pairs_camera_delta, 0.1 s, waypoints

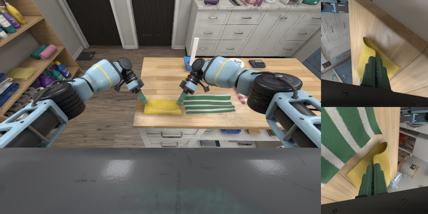R 100 -24 616, -49 83 24, -1 28 -96, 2. L -85 -29 617, 50 83 24, 0 -28 96, 2. Base. Head 0 56. Camera 1379, 0 -56 -83

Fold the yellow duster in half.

R: position x=+0 y=-4 z=+3 rotation rx=-1.2 ry=+0.0 rz=+0.0 grip=-2 | L: position x=+0 y=-4 z=+3 rotation rx=-1.3 ry=+0.0 rz=+0.0 grip=-2 | base forward=+0 left=+0 turn_left=+0.0 | head pan=+0.1 tilt=+0.0
